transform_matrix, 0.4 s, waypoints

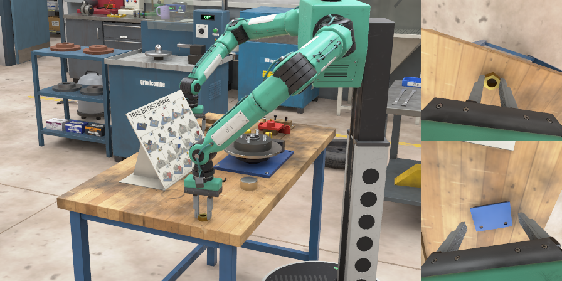R 587 -285 38, 1 1 -100, 100 -9 1, 104. L 517 521 15, 0 0 -100, 96 -28 0, 29. Base. Camera 489 2236 806, 0 -95 -30, -100 0 0
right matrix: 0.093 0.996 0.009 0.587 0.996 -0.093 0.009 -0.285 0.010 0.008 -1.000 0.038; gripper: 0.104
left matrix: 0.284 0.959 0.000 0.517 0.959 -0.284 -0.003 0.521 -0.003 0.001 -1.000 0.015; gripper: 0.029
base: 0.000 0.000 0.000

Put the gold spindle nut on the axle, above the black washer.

right matrix: 0.092 0.996 0.009 0.587 0.996 -0.093 0.009 -0.285 0.010 0.008 -1.000 0.038
left matrix: 0.250 0.968 0.008 0.514 0.968 -0.250 -0.004 0.514 -0.002 0.008 -1.000 0.035; gripper: 0.019
